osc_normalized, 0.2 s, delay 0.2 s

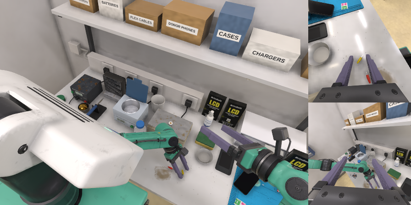R 397 -201 437, 49 81 -32, 70 -59 -41, 80. L 436 -158 16, -14 -56 -82, -97 24 0, 40. Camera 21 -170 905, 61 27 -75, 45 -89 5

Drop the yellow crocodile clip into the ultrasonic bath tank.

[0.000, 0.000, 0.000, 0.000, 0.000, 0.000, -1.00, 0.002, -0.002, 0.001, 0.001, 0.004, -0.002, 1.00]
